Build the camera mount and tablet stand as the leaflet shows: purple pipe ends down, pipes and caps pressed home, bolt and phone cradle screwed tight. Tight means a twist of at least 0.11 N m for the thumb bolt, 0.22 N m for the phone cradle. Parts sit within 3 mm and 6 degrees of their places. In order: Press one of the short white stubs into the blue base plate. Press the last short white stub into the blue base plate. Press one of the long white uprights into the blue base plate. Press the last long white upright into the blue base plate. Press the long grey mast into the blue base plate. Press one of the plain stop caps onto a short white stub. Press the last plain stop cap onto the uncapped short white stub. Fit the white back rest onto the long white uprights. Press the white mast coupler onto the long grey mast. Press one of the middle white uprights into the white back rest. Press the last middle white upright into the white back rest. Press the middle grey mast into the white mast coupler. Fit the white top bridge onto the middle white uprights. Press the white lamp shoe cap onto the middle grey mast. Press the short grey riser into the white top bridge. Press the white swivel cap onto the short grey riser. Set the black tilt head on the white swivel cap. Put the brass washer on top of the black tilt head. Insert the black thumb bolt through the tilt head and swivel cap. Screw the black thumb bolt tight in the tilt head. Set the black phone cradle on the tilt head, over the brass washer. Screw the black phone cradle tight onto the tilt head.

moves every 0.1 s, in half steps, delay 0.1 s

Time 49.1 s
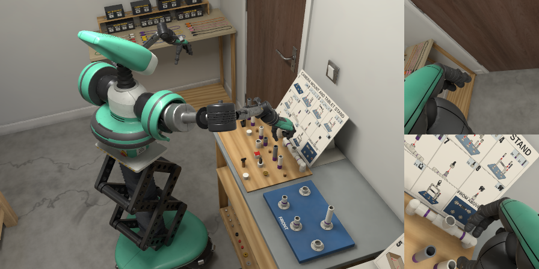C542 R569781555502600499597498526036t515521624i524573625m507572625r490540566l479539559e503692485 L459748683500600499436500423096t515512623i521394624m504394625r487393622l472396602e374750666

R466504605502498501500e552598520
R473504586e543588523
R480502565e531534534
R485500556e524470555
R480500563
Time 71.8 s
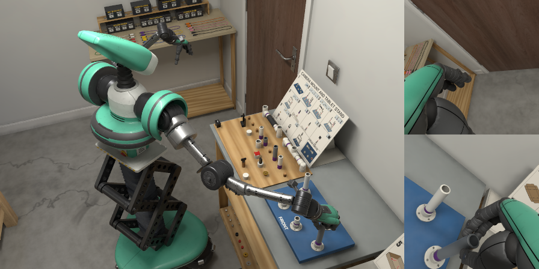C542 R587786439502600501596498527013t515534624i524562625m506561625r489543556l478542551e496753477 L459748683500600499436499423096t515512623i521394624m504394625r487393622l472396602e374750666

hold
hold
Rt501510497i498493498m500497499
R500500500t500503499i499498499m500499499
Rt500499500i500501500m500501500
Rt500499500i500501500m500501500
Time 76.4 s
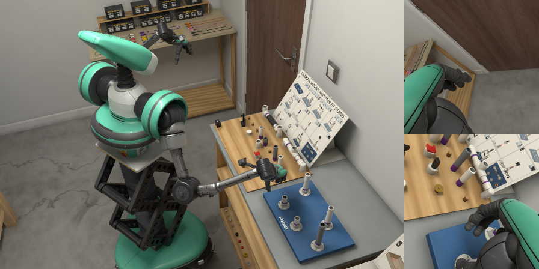C542 R549795499502600499548500588041t515519624i524575625m506575625r490540566l479539559e466781483 L459748683500600499436499423096t515512623i521394624m504394625r487393622l472396602e374750666

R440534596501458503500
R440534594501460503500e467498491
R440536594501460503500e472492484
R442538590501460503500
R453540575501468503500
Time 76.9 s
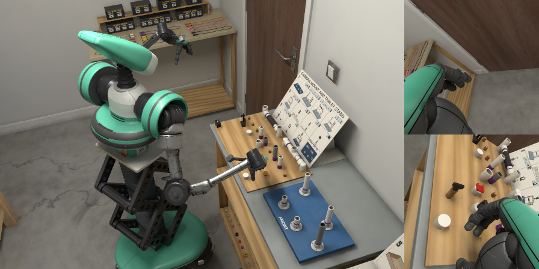C542 R533804523501600499514501599041t515519624i524575625m506575625r490540566l479539559e457782483 L459748683500600499436499423096t515512623i521394624m504394625r487393622l472396602e374750666

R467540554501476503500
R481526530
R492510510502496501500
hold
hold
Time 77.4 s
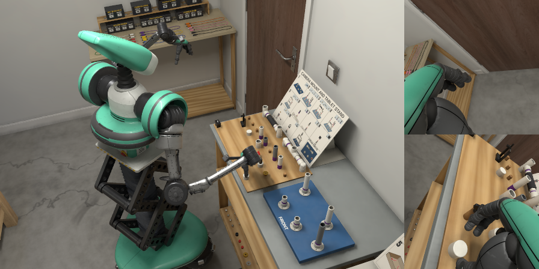C542 R527810533500600499500501600041t515519624i524575625m506575625r490540566l479539559e455783484 L459748683500600499436499423096t515512623i521394624m504394625r487393622l472396602e374750666

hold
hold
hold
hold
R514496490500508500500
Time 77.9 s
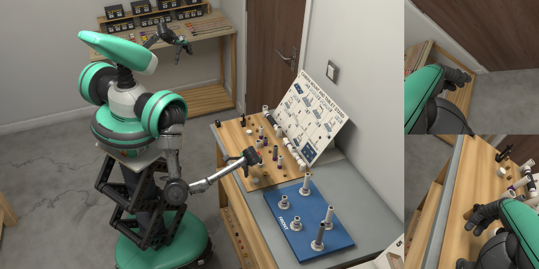C542 R527810533500600500500500600041t515519624i524575625m506575625r490540566l479539559e455783484 L459748683500600499436499423096t515512623i521394624m504394625r487393622l472396602e374750666

R528492480500518500500
R539488473500526500500
R542490470500530500500
R537502473501528498500
R526512479501520498500
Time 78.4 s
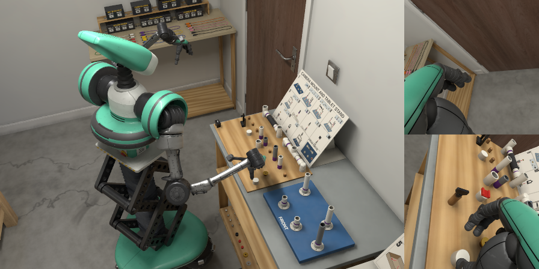C542 R536808527499600500519500598041t515519624i524575625m506575625r490540566l479539559e457783485 L459748683500600499436499423096t515512623i521394624m504394625r487393622l472396602e374750666

R514510490500510500500
R503504497500504500500
R500500500
hold
R500502500
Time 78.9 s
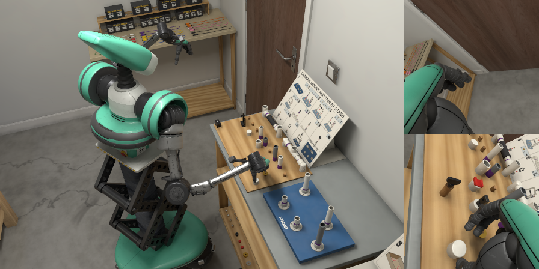C542 R538810525500600500525500597041t515519624i524575625m506575625r490540566l479539559e457784485 L459748683500600499436499423096t515512623i521394624m504394625r487393622l472396602e374750666

R498518499
R499534497
R501540498
R500536500
R500522500
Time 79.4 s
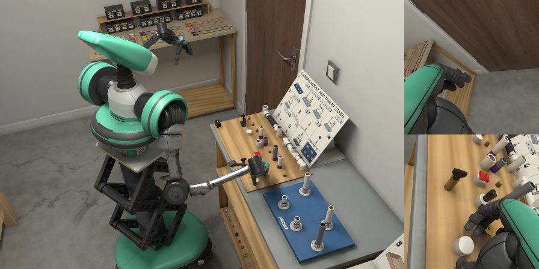C542 R538817525500600500525500597041t515519624i524575625m506575625r490540566l479539559e455784486 L459748683500600499436499423096t515512623i521394624m504394625r487393622l472396602e374750666

hold
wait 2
Rt500505500i500494500m500495500
Rt500510501i500489500m500490501
Rt501504500i500498500m500499500
Rt502516496i499492498m500493498r500500498l500501498
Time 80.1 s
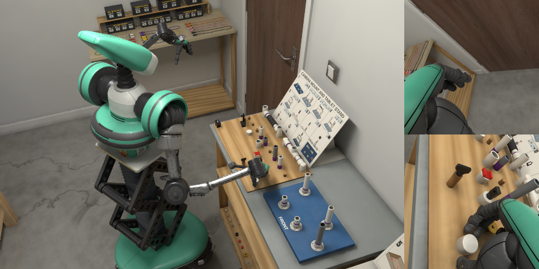C542 R538818525500600500525500597032t515523624i524570626m506570625r490540566l479539559e455785487 L459748683500600499436499423096t515512623i521394624m504394625r488393622l472396602e374750666

Rt500502500i500496500m500496500r500499500l500501500
Rt499501501m500496501r500500501l500500501
Rt500505499i499498499m500498499r499500500l501500501
Rt502522492i498493497m500493496r500500497l501500498
R500484500t504530488i498489496m500489495
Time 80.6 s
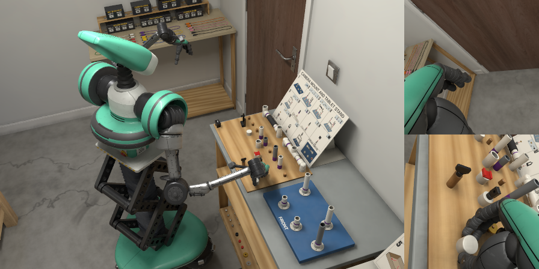C542 R538818525500600500525500597023t515528624i524564625m506566625r490540566l479539559e455785487 L459748683500600499436499423096t515512623i521394624m504394625r487393622l472396602e374750666

R500452500t503524490r500500497l501500497
R508426488t503525490i498485495m500486494r500500497l501500498
R524414468r500500497l500500498
R540422446t502523492i498485496m500486495r500500497l500500498
R553440427502500501500t502521492i498487496m500488496r500500497l500500498
